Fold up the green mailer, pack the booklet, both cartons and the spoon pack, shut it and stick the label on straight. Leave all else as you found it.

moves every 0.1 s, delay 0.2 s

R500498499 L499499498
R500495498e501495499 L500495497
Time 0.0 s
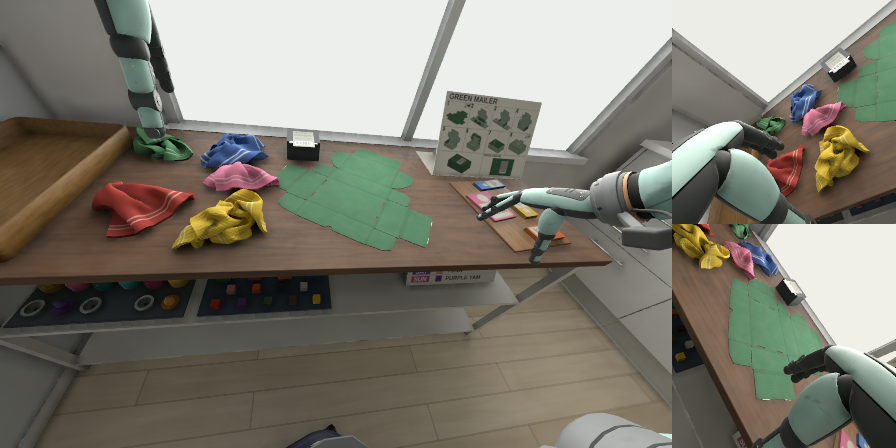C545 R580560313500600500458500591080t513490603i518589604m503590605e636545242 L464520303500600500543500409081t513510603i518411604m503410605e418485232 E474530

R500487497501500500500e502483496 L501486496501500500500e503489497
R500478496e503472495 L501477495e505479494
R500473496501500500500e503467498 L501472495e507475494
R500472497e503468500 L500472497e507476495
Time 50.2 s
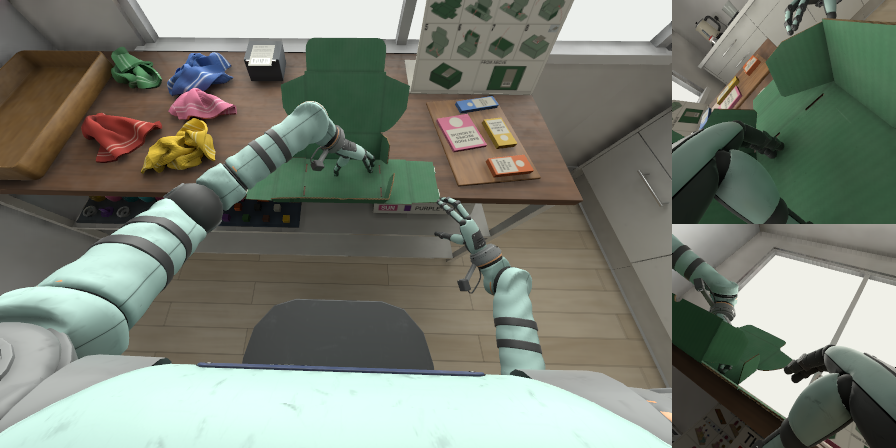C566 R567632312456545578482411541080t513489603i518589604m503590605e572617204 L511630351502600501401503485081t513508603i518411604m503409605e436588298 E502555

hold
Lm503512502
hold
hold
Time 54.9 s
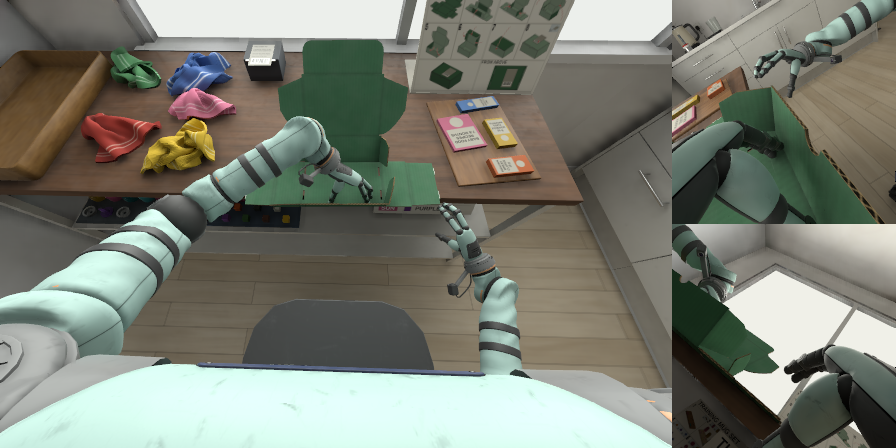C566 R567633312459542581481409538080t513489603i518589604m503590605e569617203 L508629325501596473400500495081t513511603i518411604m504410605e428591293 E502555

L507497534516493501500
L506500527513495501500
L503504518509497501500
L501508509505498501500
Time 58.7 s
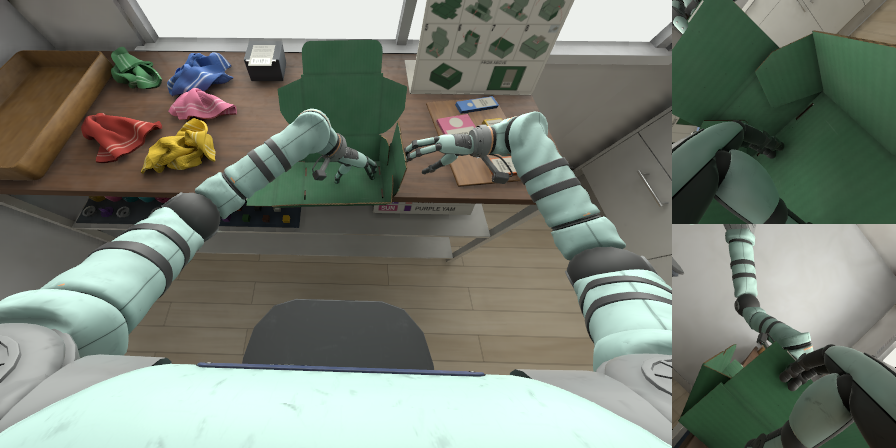C566 R543605340438579499421438499062t513502605i518577605m503577605e605589274 L512630345502600501401503484081t513510603i518411604m503409605e434591295 E502555

R486500512500501501500
R493501508500501502500 Lm500499502
R503501503i500501500
R516502500
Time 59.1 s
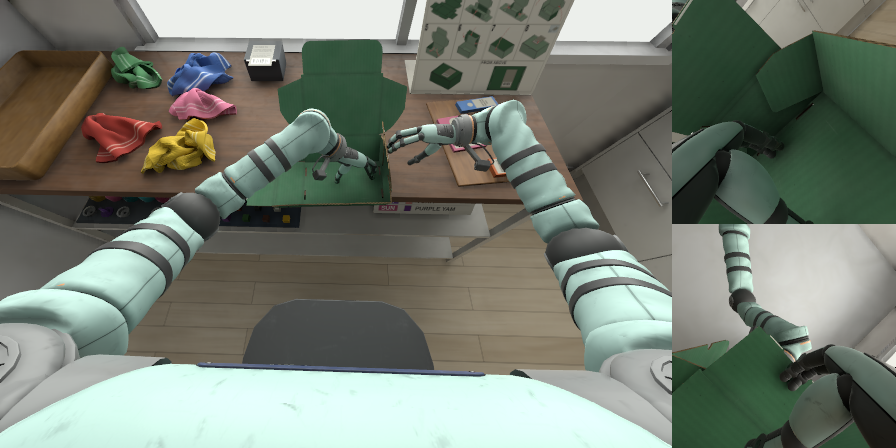C566 R537605345437578499422437499062t513502605i518577605m503577605e600590278 L512630345502600501401502484081t513509603i518411604m503409605e434591295 E502555

R530504498500500501500
R537506497500500502500i500499500e507501493 Lm499500501
R537509498500500503500e499506495 Lm499501501
R535514499500500505500e493508499
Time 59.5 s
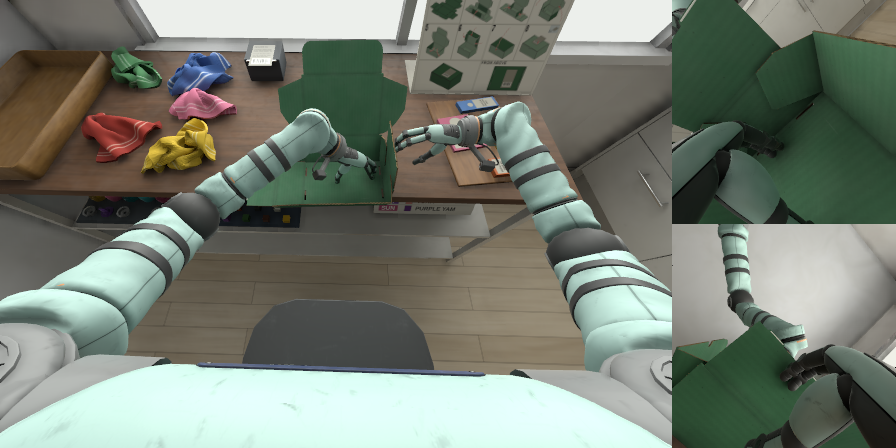C566 R548607344435576500424435499063t513502605i518578605m503577605e603589276 L512630345503600501401503484081t513509603i518411604m503409605e434591295 E502555

R533519500500500506500e489507503 Lm500501501
R531521500500500505500e488503508
R529521500500500503500e488498513 Lm500501501
R521516500499500502500e490495513 Lt501496501
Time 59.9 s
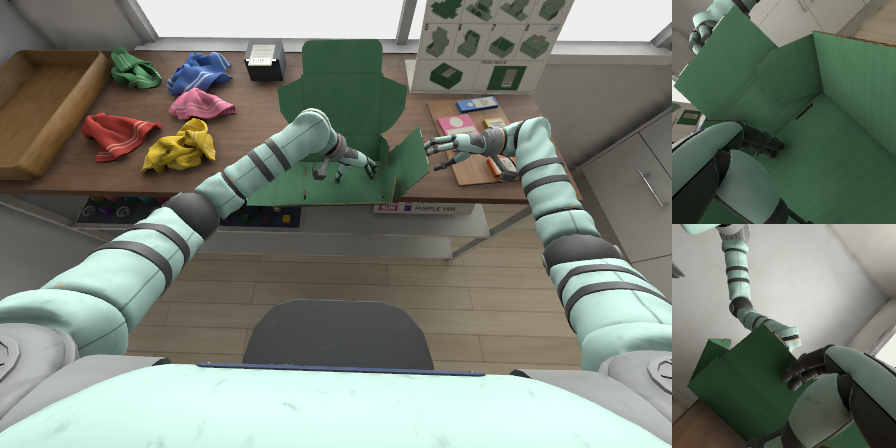C566 R561613344430571500429430499062t513502605i518577605m503577605e599592277 L512630345502600501401503484081t513509603i518411604m503409605e434591295 E502555

R510508499 Lm499502501
hold
hold
Lm500502502
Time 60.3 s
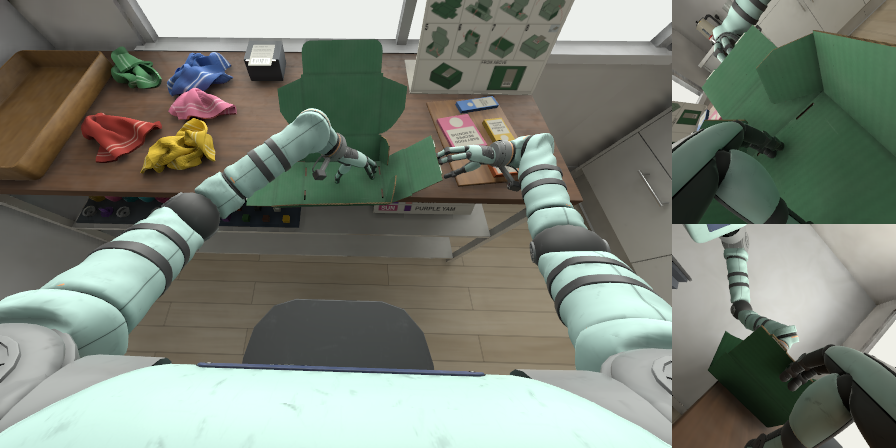C566 R569619344428569500431428500062t513502605i518577605m503577605e597591279 L512630345502600501401502484081t513510603i518411604m503409605e434591295 E502555

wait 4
Lm500503502
hold
hold
hold
Lt501495501
Lm500503503
hold
Lt500496501m500504503
hold
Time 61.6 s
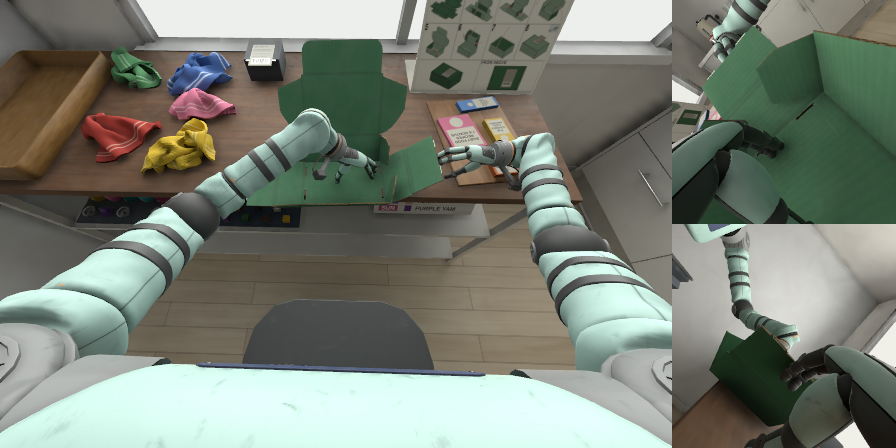C566 R569619344428569500431428500062t513502605i518577605m503577605e597591279 L512630345503600501401503484081t513509603i518411604m503410606e434591295 E502555

Lm500504502
hold
Lm500503501
hold
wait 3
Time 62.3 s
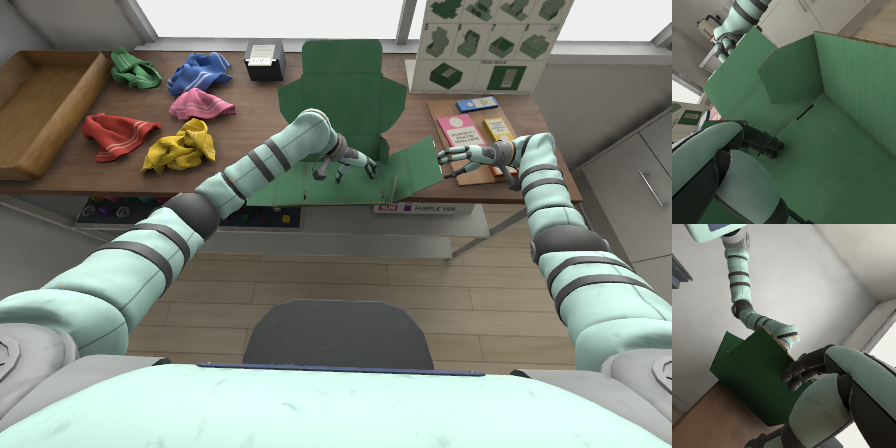C566 R569619344428569500431428500062t513502605i518577605m503577605e597591279 L512630345503600501401503483081t513509603i518411604m503410605e434591295 E502555

hold
R515492505500499491500t500496500i500503500m500504500e503488508 L499489499
R529483508500498481500t500491499i500509500m500510500e510478512 L498468499
R523469505501498477500t500489499i500511499m500512500e516480503 L499453499t500502500m501501500
R508458500501499476500m500509500e519485496 L495453497498498500500t500504500m500498499
R486460497500500478500i500503499 L487462496495491496500
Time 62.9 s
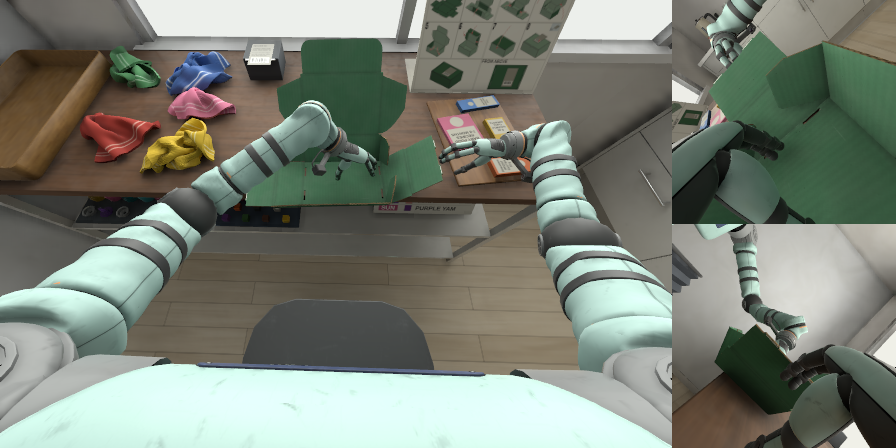C566 R577612345446584499416445498079t513494604i518586605m503585605e601585279 L511619344500600500401500483081t513507604i518411604m503413607e431585296 E502555

R466469497500501480500 L477473498492485492500t500502500m500498499
R450481497500502481500t500499500 L467485499488479489500
R439490497500502482500 L461492498486474487500
R436493496500502484500 L459494498485472487500
